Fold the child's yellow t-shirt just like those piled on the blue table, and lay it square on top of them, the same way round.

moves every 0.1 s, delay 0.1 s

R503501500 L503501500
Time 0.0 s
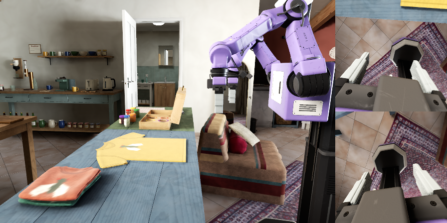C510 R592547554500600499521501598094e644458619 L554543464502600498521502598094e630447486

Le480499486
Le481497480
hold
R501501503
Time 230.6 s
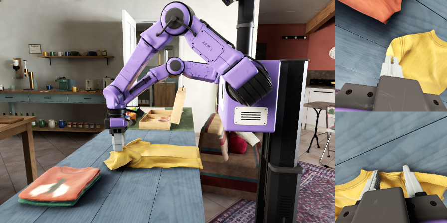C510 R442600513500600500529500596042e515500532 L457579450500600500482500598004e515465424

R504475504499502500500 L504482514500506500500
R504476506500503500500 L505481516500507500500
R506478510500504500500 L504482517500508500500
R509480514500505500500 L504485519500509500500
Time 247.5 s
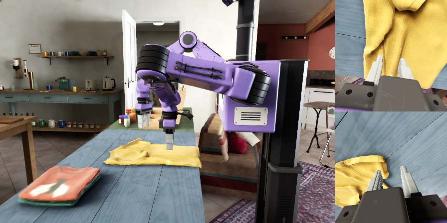C510 R470581546500600500555500583042e533467550 L506587484500600500508500600036e497498407

R502505493500497500500 L532493538e501501540
R502505493500497500500 L532495537
R502504493500497500500 L530497536
R502504493500496500500 L529499534
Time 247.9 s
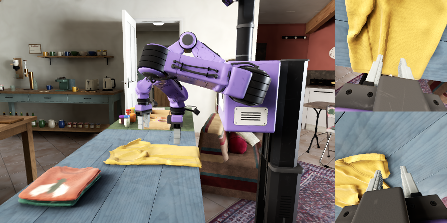C510 R470583544500600500553500585042e533468550 L515585495500600500508500600036e497497420

R502504493 L527501533e506506535
R502504493500497501500 L526502531500500500500e507508534
R502504493500497501500 L525504530e507510532
R502504493500497500500 L524505528e507512529
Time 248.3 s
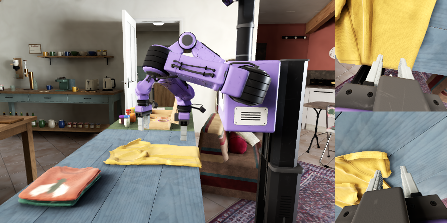C510 R470584542500600500550500587042e532468549 L523585505500600500508500600036e500497432

R503504494500497500500 L523506527500500500500e506517526
R503504495 L521507525e507519526
R502503495500498500500 L519508524
R502503496500498500500 L518509522500500500500
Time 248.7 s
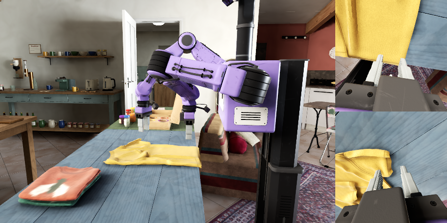C510 R471585540500600500547500588042e531468548 L530586513500600499508501600036e502500442

R502503496500498500500 L517509520
L515508517
L510506511500500500500
hold
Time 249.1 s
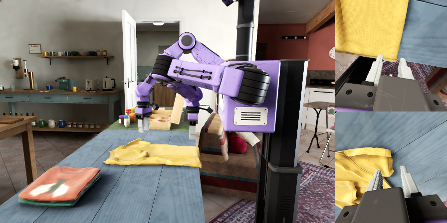C510 R471586539500600500545500589042e531469547 L535589520500600499508501600036e506502449

hold
hold
hold
hold
hold
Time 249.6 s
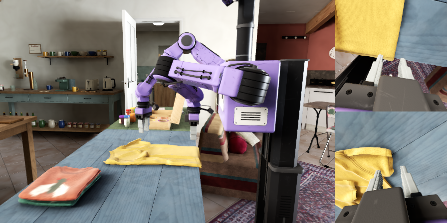C510 R471586539500600500545500589042e531469547 L536590521500600499508501600036e506503451

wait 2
R501504499 L501503500
R502508499 L501507501
R502513499 L501510501
R502516499 L501513500e498514501
R502519498 L501514500
